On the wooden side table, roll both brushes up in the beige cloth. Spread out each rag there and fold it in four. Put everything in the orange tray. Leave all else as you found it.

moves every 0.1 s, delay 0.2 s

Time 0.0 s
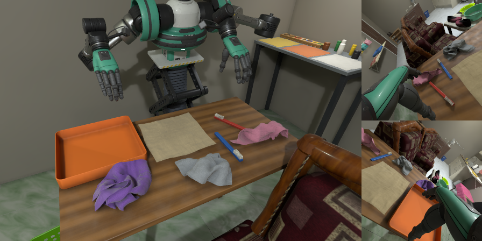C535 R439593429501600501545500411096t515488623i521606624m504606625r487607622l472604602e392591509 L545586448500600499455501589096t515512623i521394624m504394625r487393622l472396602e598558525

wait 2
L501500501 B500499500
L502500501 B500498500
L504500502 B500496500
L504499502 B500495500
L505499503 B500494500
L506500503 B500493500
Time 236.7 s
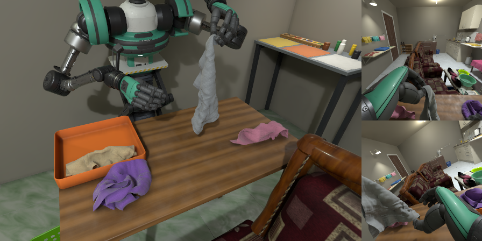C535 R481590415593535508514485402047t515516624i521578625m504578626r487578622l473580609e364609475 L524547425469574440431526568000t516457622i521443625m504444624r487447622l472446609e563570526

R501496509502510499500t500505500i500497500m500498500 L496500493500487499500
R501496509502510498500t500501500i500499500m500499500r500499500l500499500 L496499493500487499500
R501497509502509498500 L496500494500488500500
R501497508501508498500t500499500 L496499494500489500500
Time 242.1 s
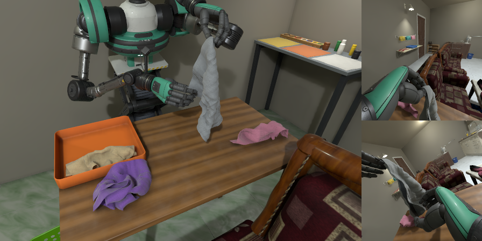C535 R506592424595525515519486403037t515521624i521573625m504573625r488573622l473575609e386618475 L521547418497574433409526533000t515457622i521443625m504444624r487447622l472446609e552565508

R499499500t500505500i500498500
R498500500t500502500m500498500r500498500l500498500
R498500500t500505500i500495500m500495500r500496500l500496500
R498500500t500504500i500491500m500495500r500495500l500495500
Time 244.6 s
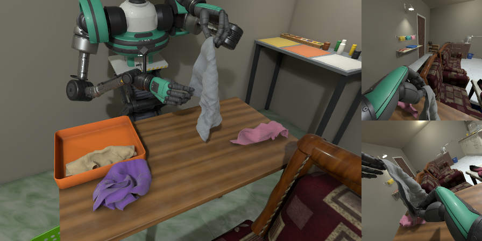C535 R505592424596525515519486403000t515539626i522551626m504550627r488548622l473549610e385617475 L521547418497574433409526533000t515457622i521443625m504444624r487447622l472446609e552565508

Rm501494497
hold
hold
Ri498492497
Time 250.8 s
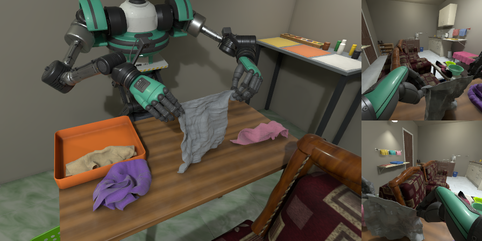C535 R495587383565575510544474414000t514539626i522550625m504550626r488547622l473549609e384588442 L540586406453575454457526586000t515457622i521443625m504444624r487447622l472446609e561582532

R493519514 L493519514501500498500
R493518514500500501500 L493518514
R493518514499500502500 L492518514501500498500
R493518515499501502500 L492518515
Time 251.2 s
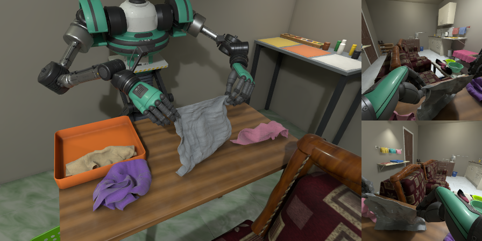C535 R492595389564576509544474414000t514539626i522550625m504550626r488547622l473549609e378590446 L537594412455577454457527586000t515457622i521443625m504444624r487447622l472446609e561585538

R492518516498501501500 L492518515500499498500
R492518516498500501500 L492518516500499498500
R492517516498500501500 L491517516500500498500
R492517516498500502500 L491517516500500498500
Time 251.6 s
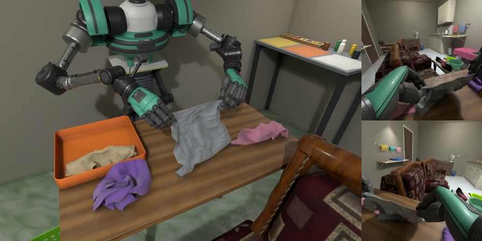C535 R489602395563578507543473414000t514539626i522550625m504550626r488547622l473549609e373593450 L534602418458578454457527586000t515457622i521443625m504444624r487447622l472446609e561587545

R492518517498501502500 L491518517500499497500e500503516
R492517517498501501500 L491517517500499497500
R492517518498501501500 L491517517500500497500
R492517518498500501500 L491516517500500498500
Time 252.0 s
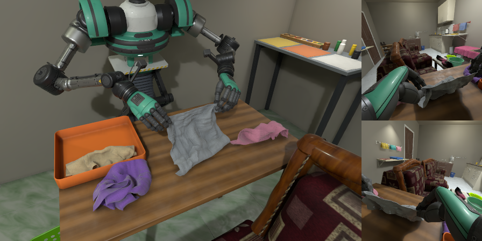C535 R485610401561579504543471414000t514539626i522550625m504550626r488547622l473549609e368596455 L530609425461579453457529585000t515457622i521443625m504444624r487447622l472446609e561589551

R492516517498500502500 L491516517500499498500
R491515516498500502500 L491515516500499498500
R491514516498501502500 L491515516500499497500
R492515517498501501500 L491515516500500497500
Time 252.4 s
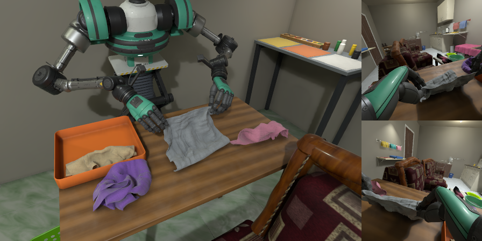C535 R482616408559581501543469415000t514539626i522550625m504550626r488547622l473549609e364598460 L527616431464580453457531585000t515457622i521443625m504444624r487447622l472446609e560591557

R492515518498501501500 L491515517500500497500
R492515518498500501500 L491514517500499498500
R492514517498500502500e490502512 L491513517500499498500
R492513517498501502500e491502512 L491513517500499497500
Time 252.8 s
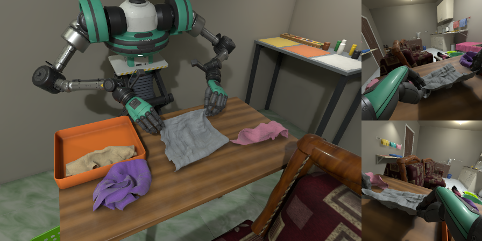C535 R478622415558582498542468415000t514539626i522550625m504550626r488547622l473549609e360600466 L524622438467582452458533585000t515457622i521443625m504444624r487447622l472446609e558593563

R492512517498501502500 L491513517
R492511517498501501500 L491512517500499497500
R492511517498501502500 L491510516
R492510517 L491509515501499498500
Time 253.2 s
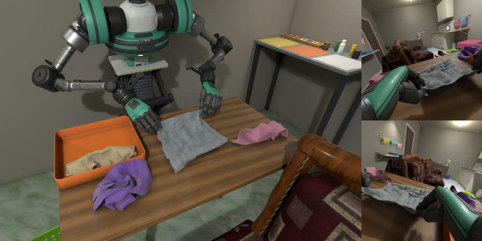C535 R475628422556583495542466416000t514539626i522550625m504550626r488547622l473549609e356601472 L520627445471583452458534584000t515457622i521443625m504444624r487447622l472446609e556595569

R492508516499501502500 L491508515502499498500e498499510
R492507515499501502500 L492507516502499497500e499498509
R494505514499501503500 L493505514
R495504512 L494505512501500498500
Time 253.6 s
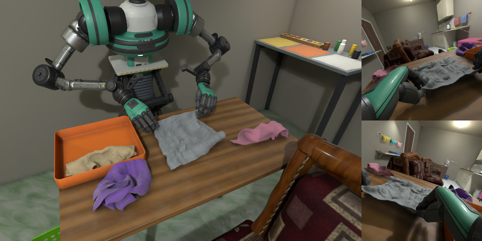C535 R472632428554584492542466416000t514539626i522550625m504549626r488547622l473549609e353602477 L517631451474584452457534584000t515457622i521443625m504444624r487447622l472446609e554595573

R497502508499500501500 L496502507
hold
hold
hold
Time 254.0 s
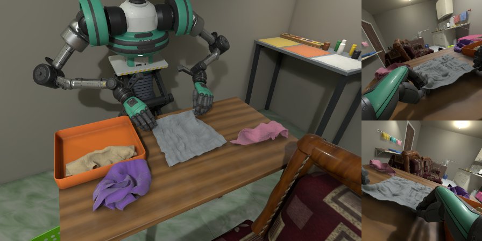C535 R470633432552585491542466416000t514539626i522550625m504549626r488547622l473549609e352602480 L515632455476585453458535584000t515457622i521443625m504444624r487447622l472446609e554595575

hold
Rt503518494 L500500500500499500500i499506498
R500500500t502514496i499494498m500496498r500501500l500502500 Lt500497499i499504499m500501500r500498500l500498500
R500501500t502504498i499505501m500503499r500507500l498507500 Lt500504501i499500500m500498501r500495500l500495501
Rt502503499i499502500m500502499r500504500l500504500 L500500501t500509502i500497500m500497501r500493500l499493500
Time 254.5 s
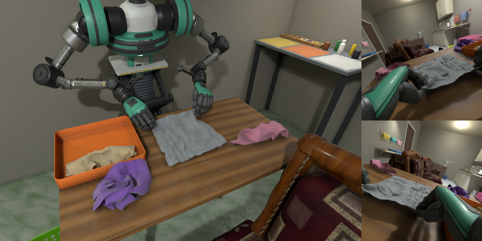C535 R470633432552585491542466416000t513539626i522550625m504550626r488548622l473549609e352602480 L515633455477585453457535584000t515457623i521443625m504444624r487447622l472445609e553595576

R499501501t502497499i500510501m500507499r500508500l500508500 L500501501t500512502i500494500m500494501r500492500l500492500
Rt502501499i500507501m500503500r500502500l501502500 Lt500507501i500497500m500498500r500496500l501496500
R499500501t502496498i500511498m500507500r500506500l500506500 L501500501t500507500i500495500m500495500r500494500l501494500
R499500501t501500499i500504499m500501500r500501500l500501500 L501500501t500502500i500498500m500498500r500498500l501498500
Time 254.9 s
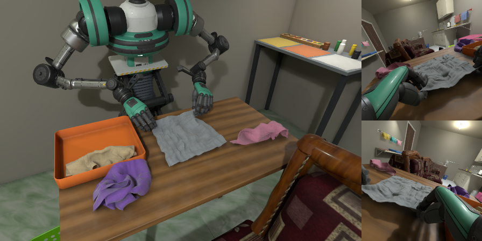C535 R470634433552585491542466416001t515538625i521553626m504555625r488555622l473556609e352602480 L515633455477585453457535584013t515467625i521439625m504439625r487439622l472437609e553595576

R499500502t500494500i500509500m500505500r500506500l500507500 L501500502t500506500i500494500m500494500r500494500l500494500
R498499503t500497501i500502500m500502500r500503500l500504500 L502500503t500502500i500498500m500498500r500498500l500498500
R494498507501500501500t499492501i500506500m500508500r500509500l500507500 L507499507501500501500t500506500i500494500m500494500r500494500l500494500
R489497512501500502500t500497500i500500499m500502500r500503500l500502500 L512498513t500502500i500498500m500498500r500498500l500498500
